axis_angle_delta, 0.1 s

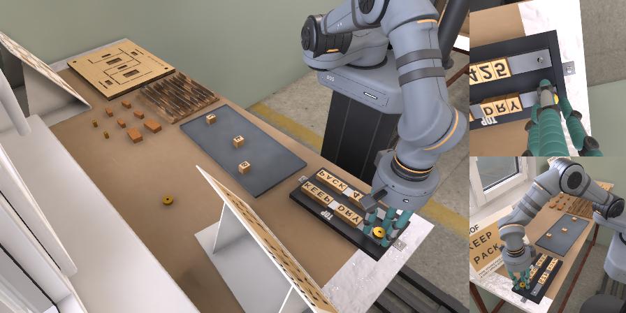R 443 330 842, -2 -1 -100, -51 86 0, 34. Base. Camera 948 442 1474, -48 -55 -69, -74 68 -3

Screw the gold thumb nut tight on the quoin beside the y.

position: 0.0 0.1 0.0; gripper: 2.3
base: 0.0 0.0 0.0
